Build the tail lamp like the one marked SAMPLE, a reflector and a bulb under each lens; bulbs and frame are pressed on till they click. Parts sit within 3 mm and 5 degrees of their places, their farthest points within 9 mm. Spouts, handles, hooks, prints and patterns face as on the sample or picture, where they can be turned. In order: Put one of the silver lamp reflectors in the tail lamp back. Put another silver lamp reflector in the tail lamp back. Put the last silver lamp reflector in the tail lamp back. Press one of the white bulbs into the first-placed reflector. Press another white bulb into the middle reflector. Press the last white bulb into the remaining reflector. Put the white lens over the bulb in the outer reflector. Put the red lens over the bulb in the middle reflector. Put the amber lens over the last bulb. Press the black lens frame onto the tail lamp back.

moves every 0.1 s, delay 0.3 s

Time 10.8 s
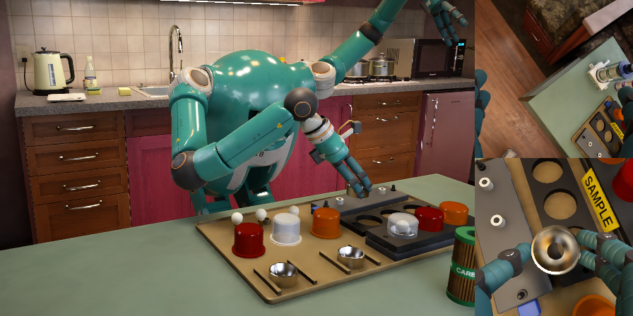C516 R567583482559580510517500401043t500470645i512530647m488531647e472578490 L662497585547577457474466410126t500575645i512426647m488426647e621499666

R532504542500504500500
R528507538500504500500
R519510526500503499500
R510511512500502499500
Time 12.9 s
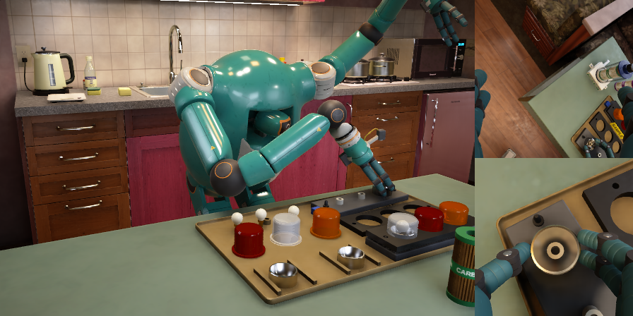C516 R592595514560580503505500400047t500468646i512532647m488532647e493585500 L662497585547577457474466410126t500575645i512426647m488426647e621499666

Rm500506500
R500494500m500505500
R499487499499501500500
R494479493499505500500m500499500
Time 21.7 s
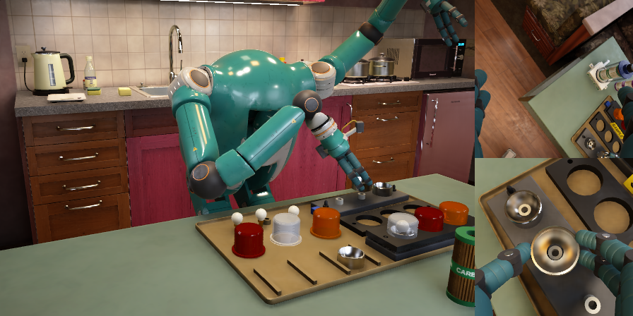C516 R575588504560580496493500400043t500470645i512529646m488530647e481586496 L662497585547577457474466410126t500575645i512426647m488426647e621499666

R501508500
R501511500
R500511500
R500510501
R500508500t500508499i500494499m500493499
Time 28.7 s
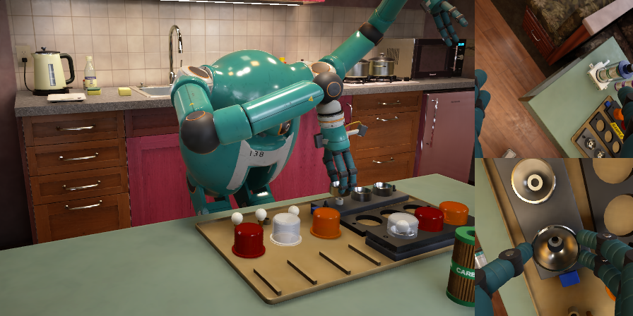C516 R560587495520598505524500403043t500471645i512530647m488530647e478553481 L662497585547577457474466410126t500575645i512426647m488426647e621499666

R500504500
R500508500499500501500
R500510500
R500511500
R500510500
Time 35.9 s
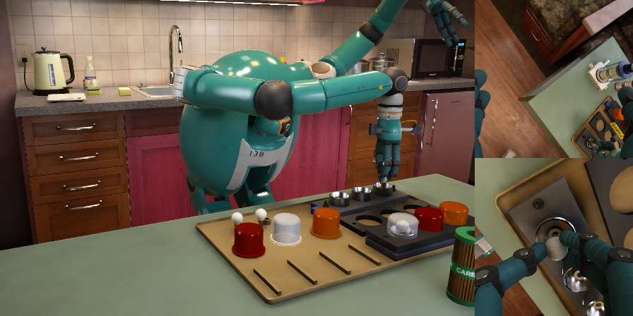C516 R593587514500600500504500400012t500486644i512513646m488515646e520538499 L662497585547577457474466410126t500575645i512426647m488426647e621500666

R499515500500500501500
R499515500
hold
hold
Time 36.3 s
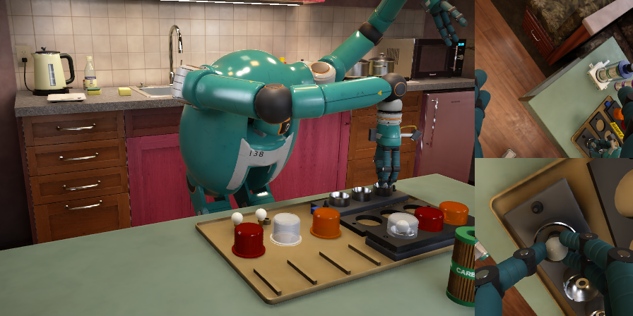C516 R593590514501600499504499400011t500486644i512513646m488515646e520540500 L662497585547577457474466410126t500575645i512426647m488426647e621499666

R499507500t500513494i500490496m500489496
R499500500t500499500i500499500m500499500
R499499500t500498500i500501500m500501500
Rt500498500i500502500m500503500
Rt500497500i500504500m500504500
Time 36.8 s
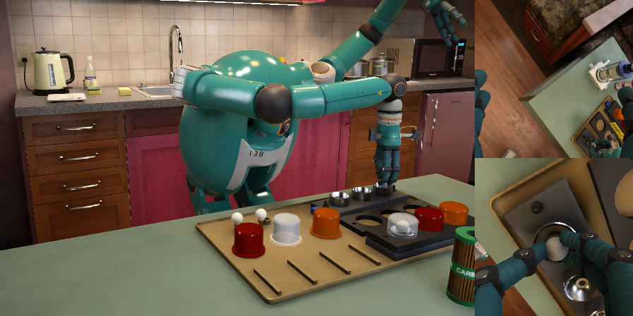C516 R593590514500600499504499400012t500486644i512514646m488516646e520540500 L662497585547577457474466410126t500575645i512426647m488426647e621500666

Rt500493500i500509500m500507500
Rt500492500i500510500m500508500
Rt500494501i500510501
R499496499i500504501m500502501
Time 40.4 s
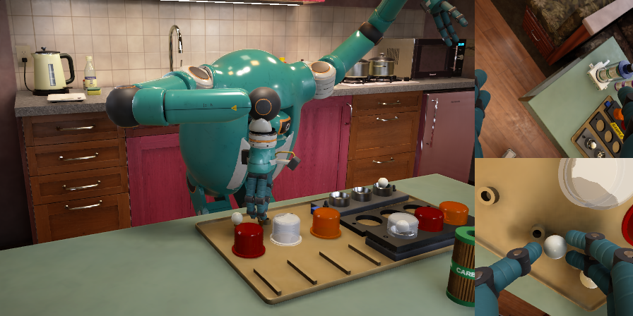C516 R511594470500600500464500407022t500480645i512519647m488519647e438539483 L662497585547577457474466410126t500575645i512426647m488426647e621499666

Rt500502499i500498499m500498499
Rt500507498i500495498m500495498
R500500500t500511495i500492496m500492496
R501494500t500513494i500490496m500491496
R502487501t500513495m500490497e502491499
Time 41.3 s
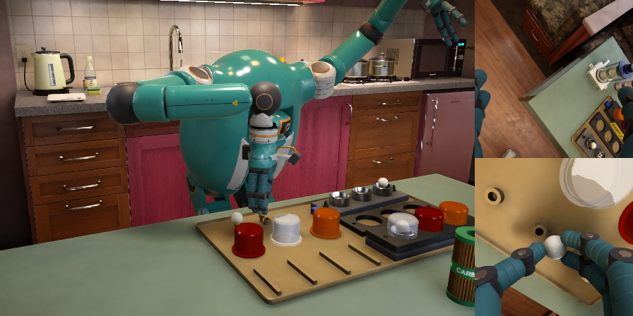C516 R512590471500600500464500407014t500484645i512515646m488514646e438537483 L662497585547577457474466410126t500575645i512426647m488426647e621499666

R545493523500494500500
R546497524500494500500
R546500525500494500500
R546500524500494500500
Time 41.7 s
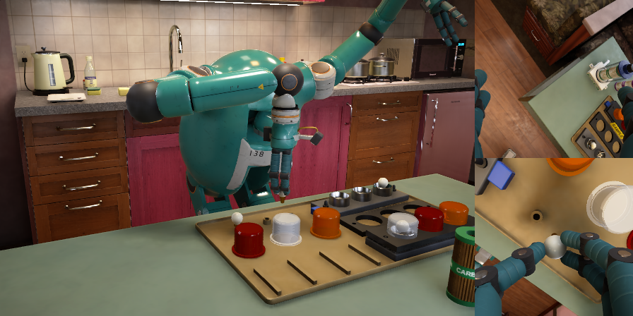C516 R526582478500600500470500404013t500484645i512515647m488514647e450536480 L662497585547577457474466410126t500575645i512426647m488426647e621499666

R546500524500494500500e548498504
R546500524500494500500
R546499524500494499500
R546500524500494499500
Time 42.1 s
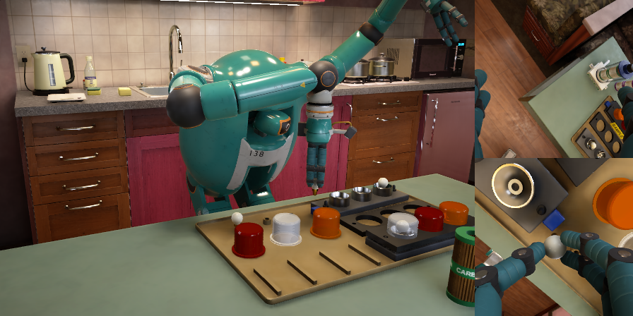C516 R549581490499600500480500402013t500484645i512514646m488514647e477537479 L662497585547577457474466410126t500575645i512426647m488426647e621499666

R544501523500494499500
R539502520500495499500
R526504514500496499500
R515505508500497500500
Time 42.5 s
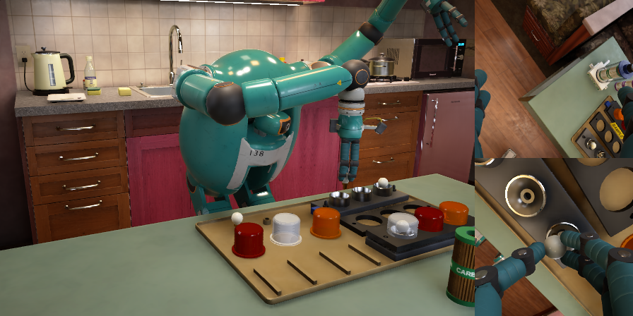C516 R566581499499600500488500401013t500484645i512514646m488514647e493537483 L662497585547577457474466410126t500575645i512426647m488426647e621499666

R506504503
hold
hold
R499503500498500499500t500515494i500488496m500488495
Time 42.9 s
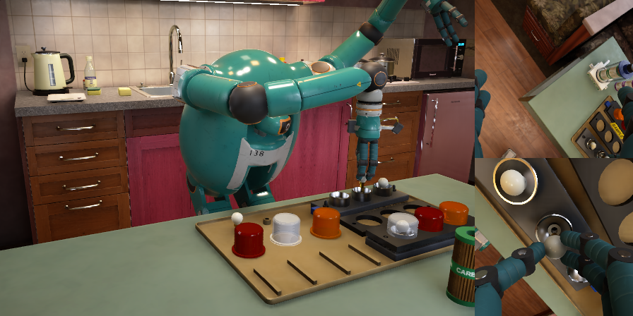C516 R577583504499600500494500400013t500484645i512514646m488514647e505538489 L662497585547577457474466410126t500575645i512426647m488426647e621499666

R499507500497500499500t500523489i500482492m500482492
R499510500t500525487i500480491m500480491
R500511500499500500500t500525486i500479490m500479490
R500511501t500525487
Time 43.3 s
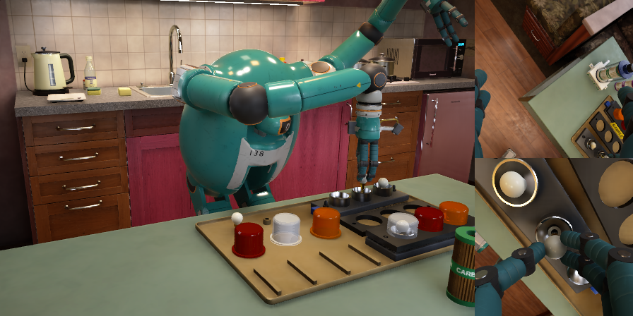C516 R577585504500600498494498400012t500484645i512514646m488514646e505538489 L662497585547577457474466410126t500575645i512426647m488426647e621499666

R500511501
R500511500i500478490
R500510499e499502499
R500513499
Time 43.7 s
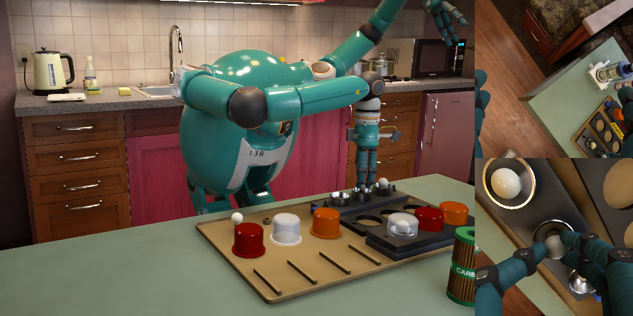C516 R576589504500600497494497400011t500486644i512514646m488513646e505540489 L662497585547577457474466410126t500575645i512426647m488426647e621499666

R500516499
hold
hold
R499515499
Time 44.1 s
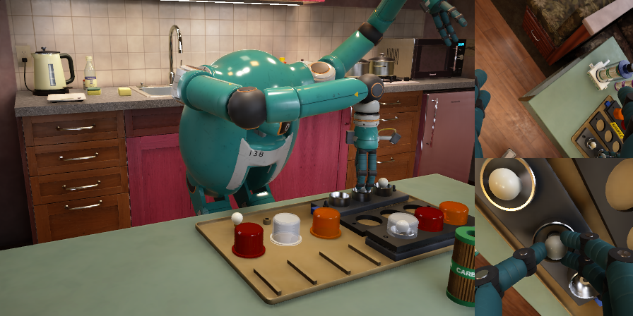C516 R577590505501600497494497400011t500486644i512514646m488513646e505540488 L662497585547577457474465410126t500575645i512426647m488426647e621500666

hold
R499514499t500519491i500484493m500484494
R499507499t500507497i500494498m500494498
R500500499t500499500i500501500m500501500
R500499499t500498500i500502500m500502500
Rt500497500i500503500m500503500
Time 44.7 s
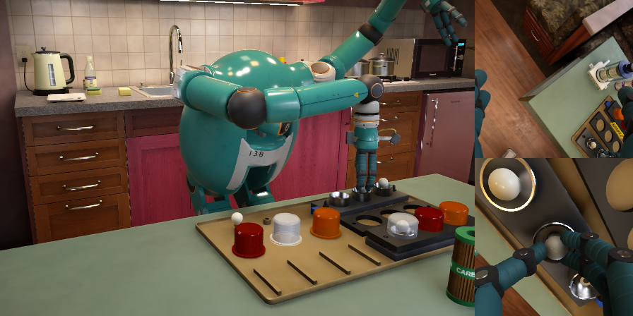C516 R577590505501600496494497400011t500486644i512514646m488513646e504541488 L662497585547577457474466410126t500575645i512426647m488426647e621500666

Rt500497500i500504500m500504500
Rt500492500i500509500m500510500
Rt500492501m500508500
R500499500t500495501i500505500
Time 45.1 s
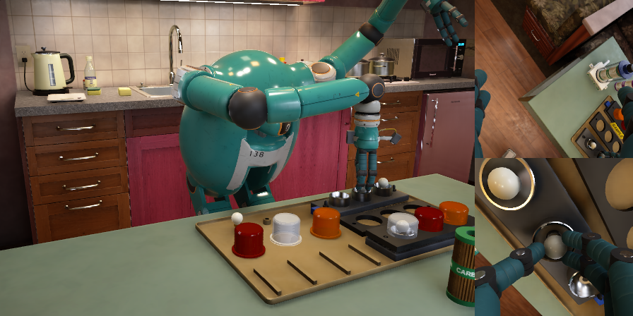C516 R577590504500600497494497400017t500482644i512517646m488516646e505540488 L662497585547577457474466410126t500575645i512426647m488426647e621500666

R499495500m500502501
R496489498500501500500
R484487492500503500500
R472488486500504500500
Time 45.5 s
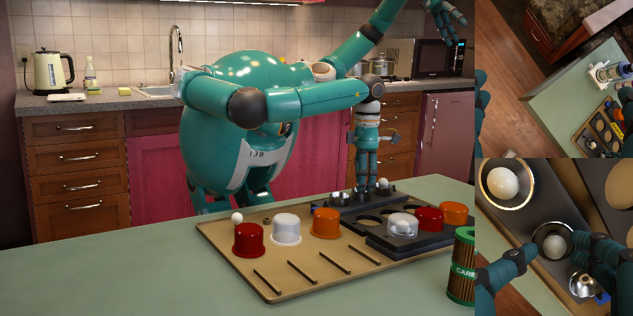C516 R576590504500600497494497400032t500475645i512524646m488524646e504540488 L662497585547577457474466410126t500575645i512426647m488426647e621500666

R462493480500506500500
R457497478501507500500e457498485
R454501477501508500500e453499487
R454501477501508500500e453500490
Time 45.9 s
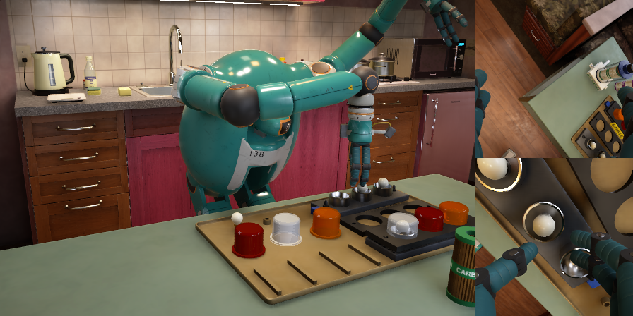C516 R570585501500600497490497401033t500475645i512524646m488524647e498538485 L662497585547577457474466410126t500575645i512426647m488426647e621500666

R455502477501507501500e453500493
R455501477501507501500
R455501477500507500500
R454502477500507500500
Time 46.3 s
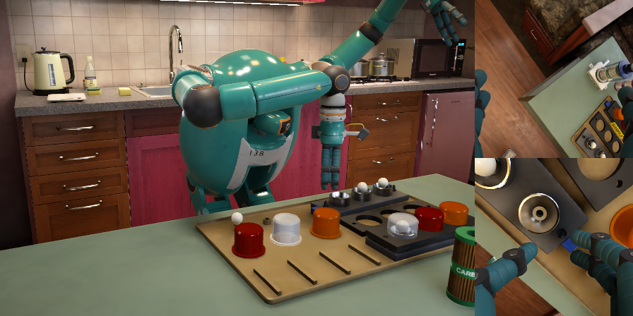C516 R548584490501600498478498403033t500475645i512524646m488524647e473538479 L662497585547577457474466410126t500575645i512426647m488426647e621499666

R455502477501508500500
R455502477501508501500
R455501477501507501500
R455501477501507500500
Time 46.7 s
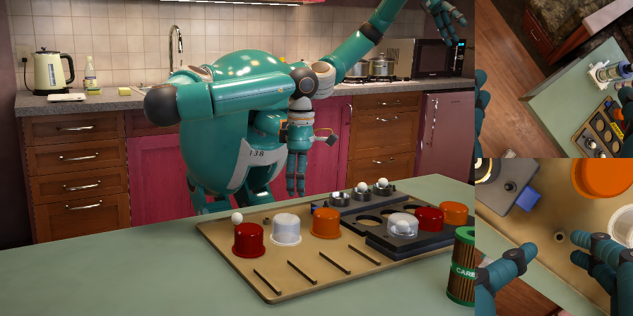C516 R530585481501600498469498405033t500475645i512524646m488524647e457537479 L662497585547577457474465410126t500575645i512426647m488426647e621499666

R458503478500507500500e463489514
R462504481500507500500e469488514
R473505487500505500500
R485505492500503501500
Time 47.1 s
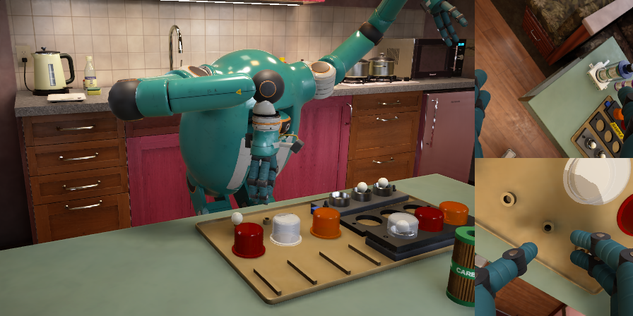C516 R511585471500600500458500409033t500475645i512524646m488524647e437535483 L662497585547577457474465410126t500575645i512426647m488426647e621499666

R493504496500502501500
hold
hold
hold
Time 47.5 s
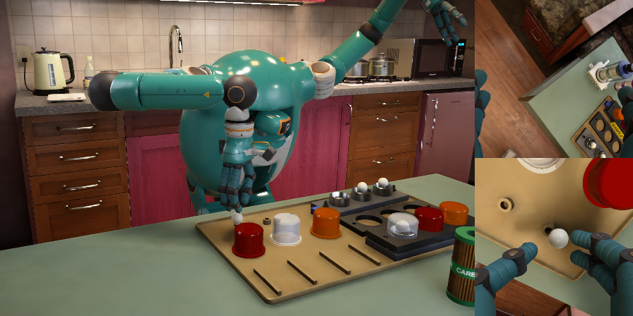C516 R498587465500600500451500413033t500475645i512524646m488524647e427532488 L662497585547577457474466410126t500575645i512426647m488426647e621499666

R501506500
R501512500t500503500i500497500m500497500
R500514500t500504499i500498500m500496499
R500513500t500503500i500498500m500496500
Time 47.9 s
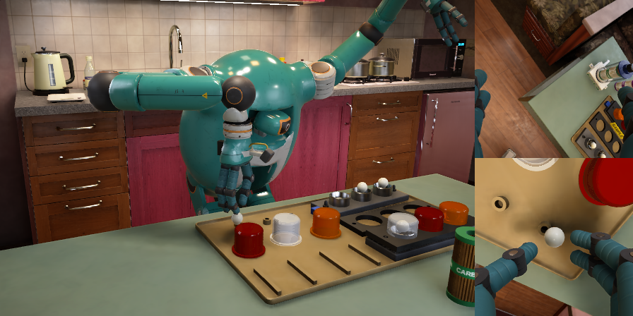C516 R498588465500600499450499413033t500475645i512524646m488524647e427531488 L662497585547577457474466410126t500575645i512426647m488426647e621499666

R500508500t500504500i500496500m500495500
R500504500t500504500i500496500m500495500
Rt500504500i500496500m500495500
Rt500504500i500496500m500495500
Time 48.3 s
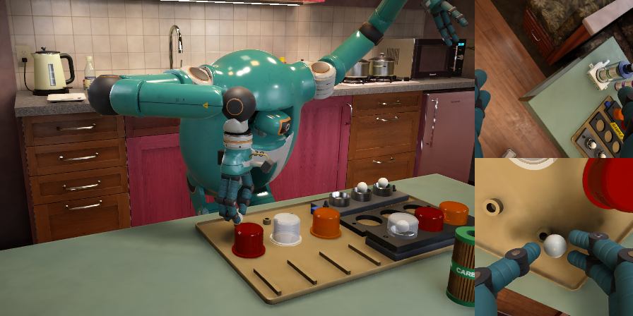C516 R498593465499600500450499413026t500478645i512522646m488521647e427534488 L662497585547577457474466410126t500575645i512426647m488426647e621499666

Rt500504500i500496500m500495500
Rt500499500i500496500m500500499
Ri500496500m500500499
Rt500503499i500499500m500496499
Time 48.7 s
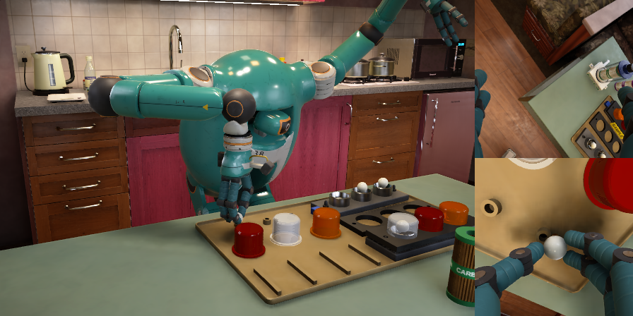C516 R498594465500600499450499413017t500482645i512517646m488516647e427534488 L662497585547577457474466410126t500575645i512426647m488426647e621499666

Rt500509498i500497499m500493499
Ri500498499m500494499
R500499500t500508497i500496498m500494498
R500493500t500508497i500494498m500492497
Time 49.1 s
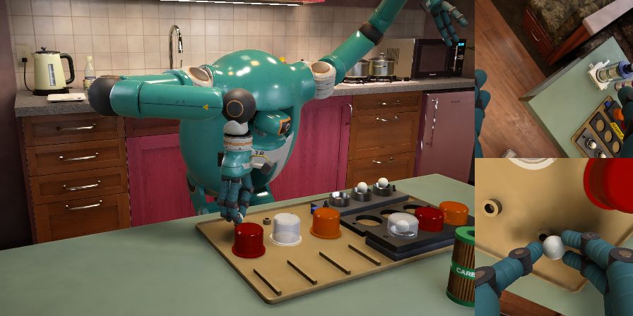C516 R498594465500600499450499413017t500481645i512516647m488515647e427534488 L662497585547577457474466410126t500575645i512426647m488426647e621499666

R502486501t500509497m500491497
R511479505500498500500t500509497
R522477511500496500500i500494498
R535484517501495500500
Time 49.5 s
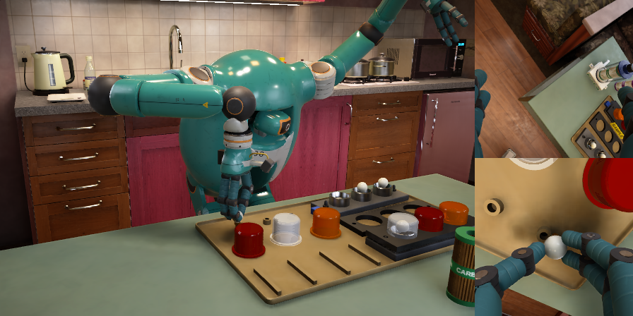C516 R498592465500600499450499413015t500484645i512516646m488515647e427534488 L662497585547577457474466410126t500575645i512426647m488426647e621499666

R546493522501494500500
R551497524500493500500e545506485
R551497525500492500500e549505487
R551497525500492500500e551506490
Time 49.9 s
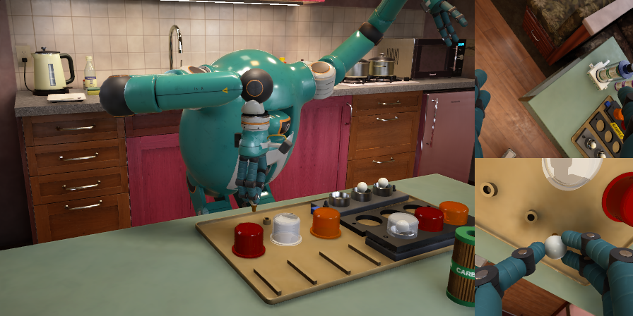C516 R510584470500600500455500410014t500484645i512515646m488515647e434533485 L662497585547577457474466410126t500575645i512426647m488426647e621499666

R550498525500493500500e552506494
R551496525500493499500e553502499
R550498525500493499500e552501502
R548499524500493500500
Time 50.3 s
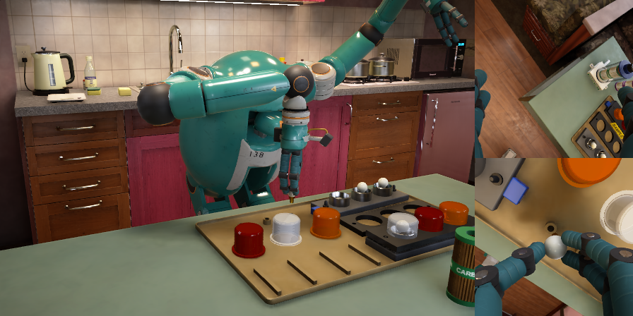C516 R535583482500600500467500406014t500484645i512515646m488515647e462537478 L662497585547577457474466410126t500575645i512426647m488426647e621500666

R543500521500493500500
R532501515500495499500
R518504509500497499500
R507504504
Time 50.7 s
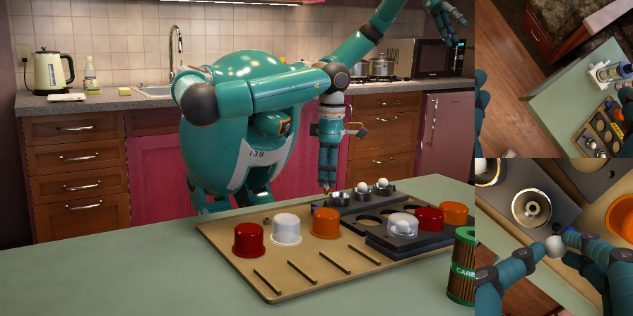C516 R556582493499600500478500403014t500484645i512515646m488515647e484537480 L662497585547577457474466410126t500575645i512426647m488426647e621500666

R502502501
hold
hold
R499505500t500511496i500492497m500489496
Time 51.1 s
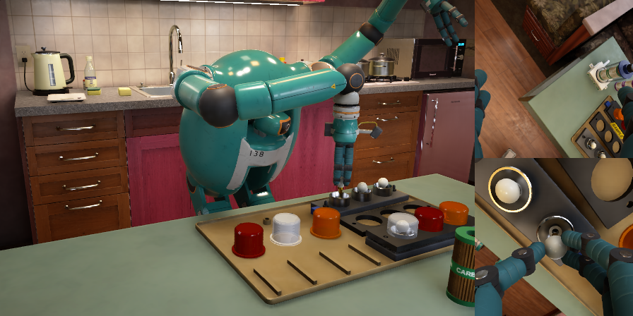C516 R561583495500600500480500402014t500484645i512515646m488515647e489538482 L662497585547577457474466410126t500575645i512426647m488426647e621500666

R499511500t500517492i500488495m500484493
R499514500t500518492i500486495m500483493
R500513500t500519492m500483493
R500512500t500518492i500487495
R500512500
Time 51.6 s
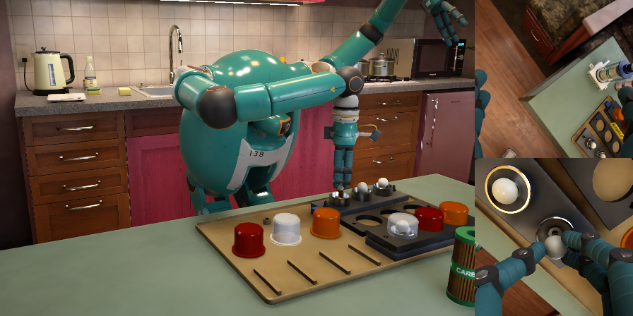C516 R561586495500600500480500402014t500484645i512515646m488514647e488539482 L662497585547577457474466410126t500575645i512426647m488426647e621500666

R500512500m500483493
R500516500t500521490i500485494m500481492
Rt500524488i500483493m500480492
R500515500t500526487i500481492m500478491
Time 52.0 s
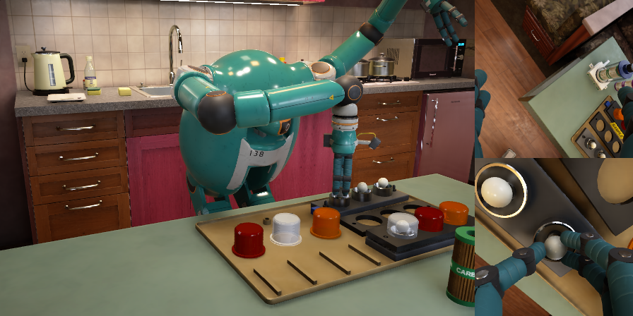C516 R561590495501600500480500402013t500485645i512514646m488514646e488542482 L662497585547577457474466410126t500575645i512426647m488426647e621500666

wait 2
R500507499t500513494i500490496m500488496
R500500499t500499500i500499500m500499500
R500499500t500498500i500502500m500502500
Rt500498500i500503500m500503500
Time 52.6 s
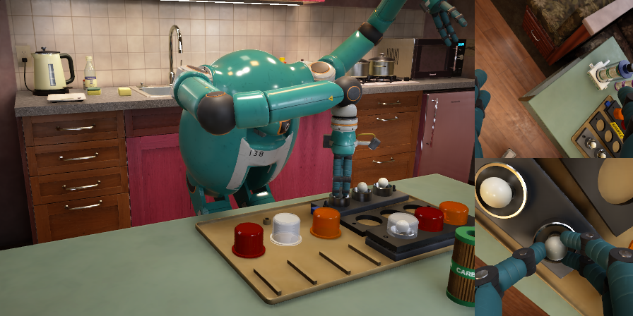C516 R561590495501600499480500402012t500485645i512514646m488514646e488542482 L662497585547577457474466410126t500575645i512426647m488426647e621500666

Rt500497500i500504500m500504500
Rt500493500i500508500m500509500
Ri500509500m500510500
Ri500506500m500507500
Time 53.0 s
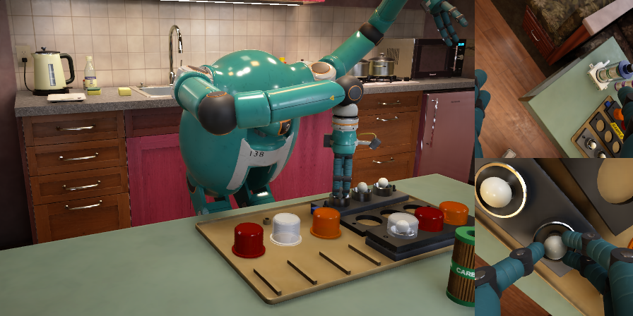C516 R561590495500600500480500402017t500482645i512516646m488516646e488542482 L662497585547577457474466410126t500575645i512426647m488426647e621500666

R499495499m500502500
R498489498
R492483492498504497500t500499500
R484481484496508494500t500497500i500502500m500502500e473488493
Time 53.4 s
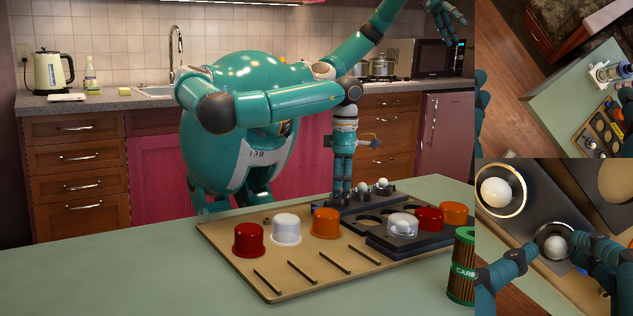C516 R561590495500600500480500402032t500476645i512524646m488525646e488542482 L662497585547577457474466410126t500575645i512426647m488426647e621500666

R478485478494511491500t500488500i500511500m500511500
R475492476493513490500t500482500i500517500m500517500
R474498475493514489500m500515500
R474501474493514489500t500491500i500509500
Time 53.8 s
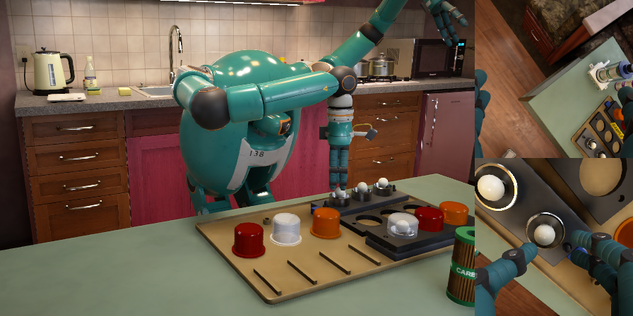C516 R557583492505600497475498403033t500474645i512525646m488525646e482538480 L662497585547577457474466410126t500575645i512426647m488426647e621500666

R474502474494513489500
R474502474494513490500
R474502474493514490500
R475502475493513489500e459496509
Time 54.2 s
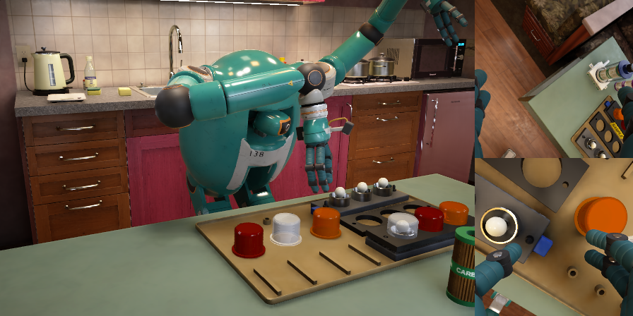C516 R545582479520596482452494412067t500457645i512541646m488541647e458539479 L662497585547577457474465410126t500575645i512426647m488426647e621500666

R475502475493513489500
R475503475493514490500
R477504476493513490500
R479504479494512490500
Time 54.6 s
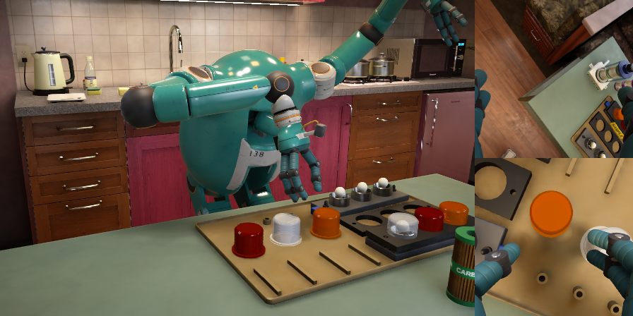C516 R535582468529591469437494423068t500457645i512541646m488542646e444538481 L662497585547577457474465410126t500575645i512426647m488426647e621500666

R485505485495509493500
R492505492497506495500
R497504497
R499502499499501499500
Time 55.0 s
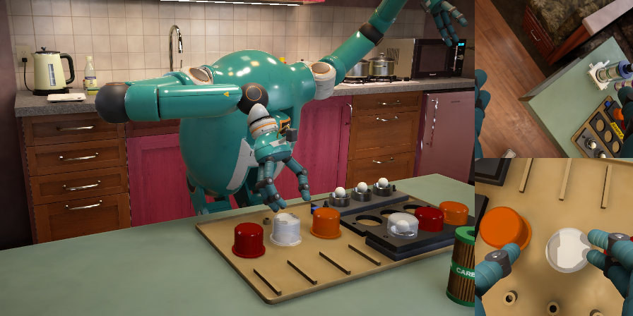C516 R524583457535581453421498439068t500457645i512541646m488542646e428538487 L662497585547577457474466410126t500575645i512426647m488426647e621500666

hold
hold
R500504500
R500509500
